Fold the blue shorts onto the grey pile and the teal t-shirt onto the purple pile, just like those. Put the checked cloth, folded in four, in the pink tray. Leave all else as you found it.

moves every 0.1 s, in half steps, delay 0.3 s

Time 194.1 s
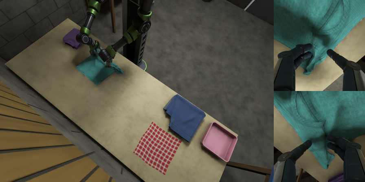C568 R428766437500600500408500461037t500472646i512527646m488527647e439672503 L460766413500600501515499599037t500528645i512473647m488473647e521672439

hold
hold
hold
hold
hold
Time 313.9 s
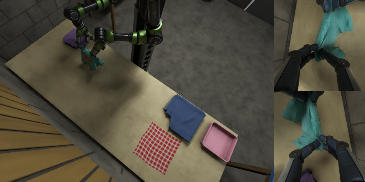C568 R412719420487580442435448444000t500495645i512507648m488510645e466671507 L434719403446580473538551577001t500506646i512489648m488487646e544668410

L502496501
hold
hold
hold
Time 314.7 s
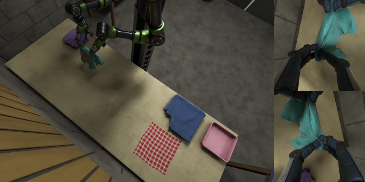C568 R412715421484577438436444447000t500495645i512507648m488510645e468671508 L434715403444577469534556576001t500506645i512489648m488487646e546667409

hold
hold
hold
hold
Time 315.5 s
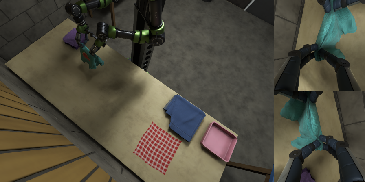C568 R412715421484577439436444447000t500495645i512507648m488510645e468671508 L434715403444577469535556576001t500506645i512489648m488487646e546667409

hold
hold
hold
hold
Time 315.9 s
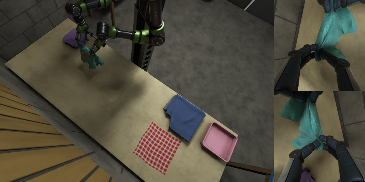C568 R412715421484577439436444447000t500495645i512507648m488510645e468671508 L434715403444577469535556576001t500506645i512489648m488487646e546667409

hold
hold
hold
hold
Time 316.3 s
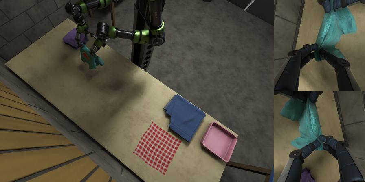C568 R412715421484577438436444447000t500495645i512507648m488510645e468671508 L434715403444577469535556576001t500506645i512489648m488487646e546667409

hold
B500498501
B500492504
B499484509
B499475513
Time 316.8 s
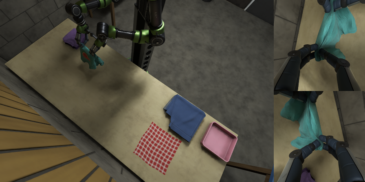C568 R412715421484577439436444447000t500495645i512507648m488510645e468671508 L434715403444577469535556576001t500506645i512489648m488487646e546667409

B498467518
B498459522
B498453526
B499447529
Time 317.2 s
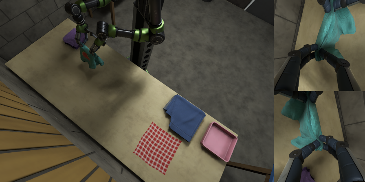C568 R410715424486577438438444445000t500495645i512507648m488510645e462671516 L433715408445577467532555577001t500506645i512489648m488487646e543667420

B498442531
B498438534
B498435536
B499433537
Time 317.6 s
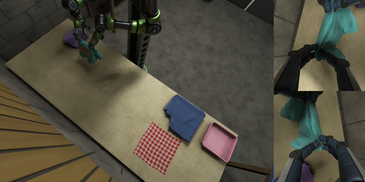C568 R405715436491577437443444440000t500495645i512507648m488510645e449671532 L429715421448577463526556579001t500506645i512489648m488487646e538667443

B498431537
B498432537
B498433536
B499436535
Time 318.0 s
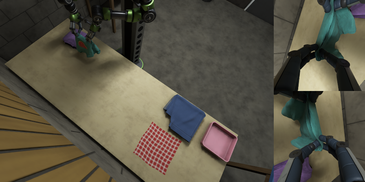C568 R396715450497577436449444434000t500495645i512507648m488510645e429671550 L422715438452577458518556581001t500506645i512489648m488487646e527667471

B499439533
B499444531
B498450528
B498456524
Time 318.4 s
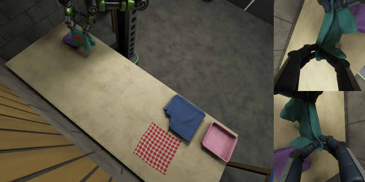C568 R385715463504577436456444429000t500495645i512507648m488510645e408671566 L412715454457577453509556582001t500506645i512489648m488487646e514667497

B498463520
B499471516
B499479512
B499487507
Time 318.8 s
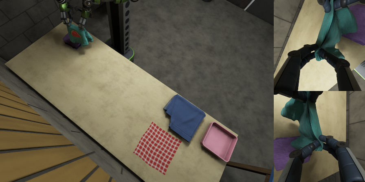C568 R376715472509577437462444426000t500495645i512507648m488510645e393671575 L404715465461577449502556583001t500506645i512489648m488487646e503667515

hold
hold
hold
hold
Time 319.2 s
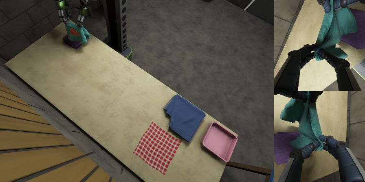C568 R373715475511577437464444425000t500495645i512507648m488510645e388671578 L401715469463577448500556583001t500506645i512489648m488487646e500667521

hold
hold
hold
hold
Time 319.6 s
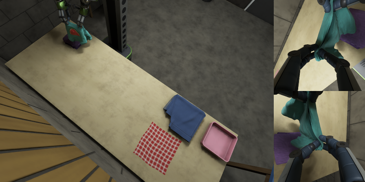C568 R374715474511577437465444425000t500495645i512507648m488510645e388671578 L402715468462577448500556583001t500506645i512489648m488487646e500667520

hold
R496500500499500502500 L496500498498504499500
R489500499498498504500 L489500495496508500500
R479500497496496505500 L478500490494514499500
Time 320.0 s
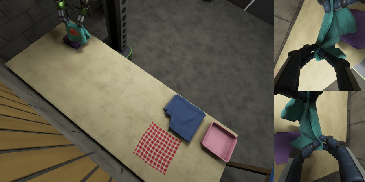C568 R373715475511577437464444425000t500495645i512507648m488510645e388671578 L401715469462577448500556583001t500506645i512489648m488487646e500667521

R473500496495496506500 L470500488492520498500
R467502495494496508500 L467502486490522498500
R465502495494496508500 L467502485490524498500
R467502495494494508500 L467502485490524498500
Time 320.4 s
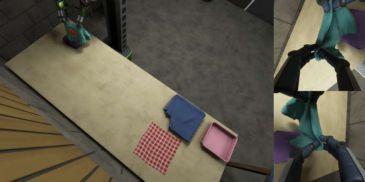C568 R371715474511576436467443425000t500495645i512507648m488510645e388671577 L399715467460576449505558581001t500506645i512489648m488487646e497668519

R467500495494494508500 L467500485490524498500
R469500496493496510500 L466500484489524499500
R468500494493496510500 L467502485489524499500
R467502495494496508500 L467502485490524498500
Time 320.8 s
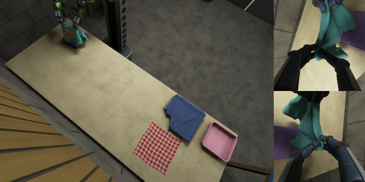C568 R365716473509575434472439426000t500495645i512507648m488510645e387671576 L392716464453573451517562576001t500506645i512489648m488487646e492669517

R467502495496496509500 L467502485490522498500
R467502495494496508500 L466500484490522498500
R467500495494496508500 L467502485490524498500
R467500495494494508500 L467500485490524498500
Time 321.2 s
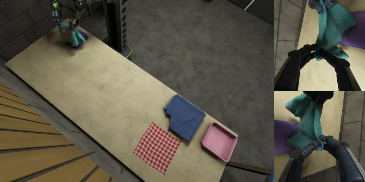C568 R359716472507572431477434428000t500495645i512507648m488510645e387671575 L386716461447571453529567569000t500506645i512489648m488488646e486671514

R467500495494494508500 L467502485490524498500
R469502494493496510500 L467500485489524499500
R468502494493496510500 L467502485489524499500
R467500495494496508500 L467500485490524498500
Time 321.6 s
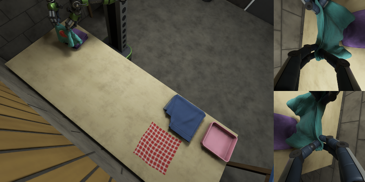C568 R353716470506570429482431430000t500495645i512507648m488510645e386671574 L379717458442569457539570560000t500506645i512489648m488488646e481671512

R467500495496496509500 L469500486490522498500
R473502496497496507500 L474500485492518498500
R479502497497498505500 L480500491494514499500
R489498499496498503500 L489500495
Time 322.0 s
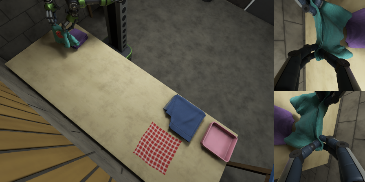C568 R347717469505568427488427432000t500495645i512507648m488510645e385671573 L373717456436567462548573549000t500506645i512489648m488488646e475671509

L498498499498504499500
R501498503499500502500
L504498502
hold
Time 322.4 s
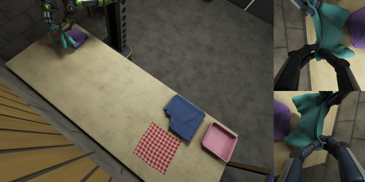C568 R343717468504567425491426433000t500495645i512507648m488510645e385671572 L369717454434566465552574543000t500506645i512489648m488488646e473671507

hold
hold
hold
hold
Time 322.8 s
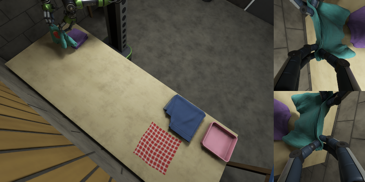C568 R343717468504566425491426434000t500495645i512507648m488510645e385671572 L369717454434566465552574542000t500506645i512489648m488488646e473671507

hold
hold
hold
hold
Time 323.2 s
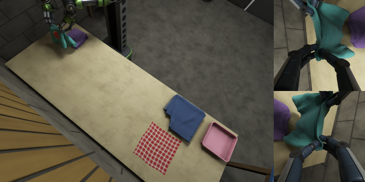C568 R343717468504566425491426433000t500495645i512507648m488510645e385671572 L369717454434566465552574542000t500506645i512489648m488488646e473671507

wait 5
R499504502 L502504501
R498510499 L499510497500498500500
R495518497501502498500 L495518496
R493524497499504497500 L495524496501496503500
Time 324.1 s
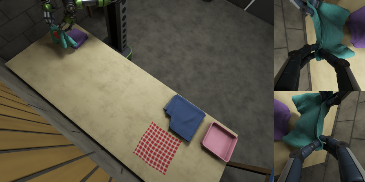C568 R343717468504566425491426433000t500495645i512507648m488510645e385671572 L369717454434566465552574543000t500506645i512489648m488488646e473671507

R496524503 L499526502
R504524511498504499500 L506524511501496503500
R509520519500504500500 L510522520
R513520524 L515520525
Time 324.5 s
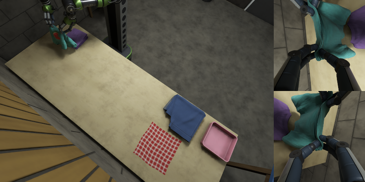C568 R342721468503566425490426434000t500495645i512507648m488510645e384671571 L368721453434566465551574544000t500506645i512489648m488488646e472671507

R514520527501502498500 L517520526502498501500
R515520525 L517520526502496501500
R513520524499504497500 L515520525
R515520525 L515520525500496500500
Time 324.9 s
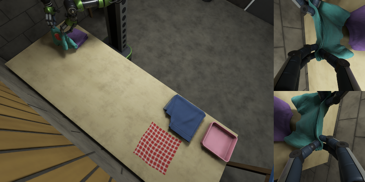C568 R344725470502566425488426434000t500495645i512507648m488510645e386671574 L370725456434566464550574545000t500506645i512489648m488488646e475671508

R514520527500504500500 L515520525
R515518525500504500500 L515518525502496501500
R515518525 L516518527
R515518525 L517520526502496501500
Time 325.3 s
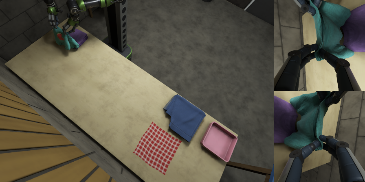C568 R346729474502566425486426434000t500495645i512507648m488510645e389671578 L372729460435566463548574546000t500506645i512489648m488488646e478671510

R515520525500502500500 L517520526
R515520525500504500500 L515520525499496502500
R513518524 L515520525
R514518527498504499500 L515520525
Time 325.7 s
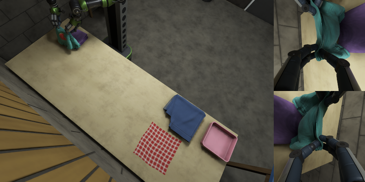C568 R349732479501566425485426435000t500495645i512507648m488510645e391671582 L374732464435566462547574548000t500506645i512489648m488488646e481671511

R515518525498504499500 L515518525502498501500
R515520525 L515518525502496501500
R515520525500504500500 L515520525
R513518524 L515520525500496500500
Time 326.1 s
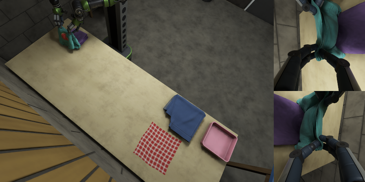C568 R351736483499566425483426435000t500495645i512507648m488510645e393671586 L376736468435565461546574548000t500506645i512489648m488488646e484671512

R512516521501504498500 L512516521
R509512518 L509512518
L506506510
hold
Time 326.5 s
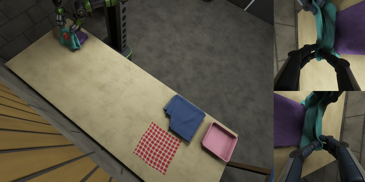C568 R353739487498566425481426436000t500495645i512507648m488510645e395670589 L379740472436566460544574550000t500506645i512489648m488488646e487671512

R501500503
hold
hold
hold
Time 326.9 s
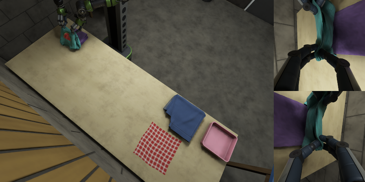C568 R354741488498566425480426436000t500495645i512507648m488510645e396670590 L379741474436566459544574550000t500506645i512489648m488488646e487670512

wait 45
R504502506 L504502506
R506506510 L508506511
R511510519 L512510517502498501500
R514512522498502499500 L516512523
R516514527 L517514526501498503500
R516514527 L517514526499498502500
R516516527500502500500 L517516526
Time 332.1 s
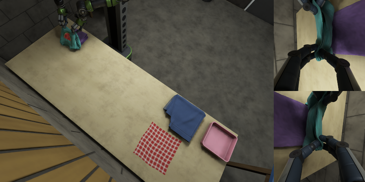C568 R355742490498566425480426436000t500495645i512507648m488510645e397670592 L381742476437566459544574551000t500506645i512489648m488488646e489670512

R517516526 L517516526500498500500
R515516525500502500500 L517516526502498501500
R517518526500502500500 L515516525
R515518525500504500500 L515518525502498501500
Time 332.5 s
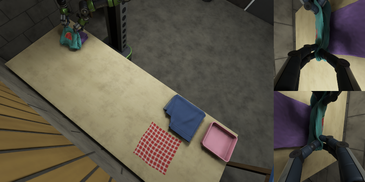C568 R358745495497565424479426436000t500495645i512507648m488510645e399669596 L383745480437565458543574552000t500506645i512489648m488488646e492670512

R515518525498504499500 L517520526
R515520525 L518520524500496500500
R515520525498504499500 L518520524
R515520525501504498500 L516520523499496502500
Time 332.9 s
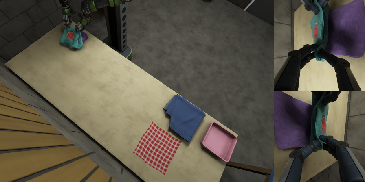C568 R360748499496566425477426437000t500495645i512507648m488510645e401668599 L386748484437565458541574553000t500506645i512489648m488488646e494669511

R515520525501504498500 L516520523
R514520522 L514520522502498501500
R514520522500502500500 L514520522502498501500
R514522522500502500500 L514522522502498501500
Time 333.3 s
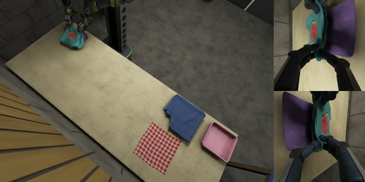C568 R363751502495565424476426438000t500495645i512507648m488510645e402667601 L388751488438565457540574553000t500506645i512489648m488488646e495669510

R513522524 L514524522
R513522524498502499500 L513522524502498501500
R512520521498502499500 L514522522
R511518519 L511518519
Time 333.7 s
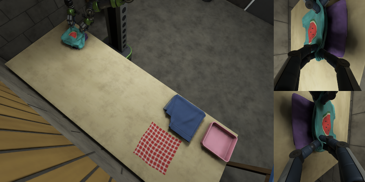C568 R365755506494565424474426438000t500495645i512507648m488510645e403666603 L391755492438565456539574555000t500506645i512489648m488488646e496669509

R507514514500502500500 L509514513500498500500
R505508509 L505508509
hold
hold
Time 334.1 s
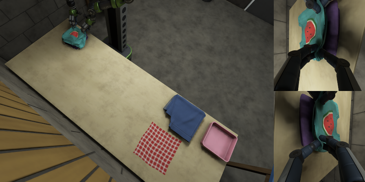C568 R367759510494565424473426439000t500495645i512507648m488510645e405665605 L393760496438565456538574555000t500506645i512489648m488488646e496669507

hold
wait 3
L503500499
hold
hold
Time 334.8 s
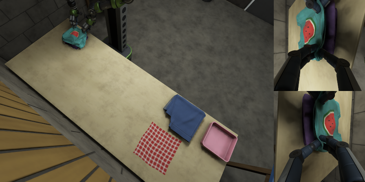C568 R368760511493565424473426439000t500495645i512507648m488510645e405665605 L393760496438565455537574556000t500506645i512489648m488488646e496669507

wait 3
R501500503
R502502505t500516490i500484491m500490495 L503500504t500483489i500517491m500513494
Rt500499497i500500496m500501499 L502502505t500500497i500503496m500501498
R502502505501500498500t500484500i500513498m500511501 L504502506t500515500i500491498m500491500
R502502505t500481502i500516500m500513502 L505502504t500518501i500488499m500489501
R504502506t500481502i500516501m500512502 L505502504t500518501i500487500m500489501
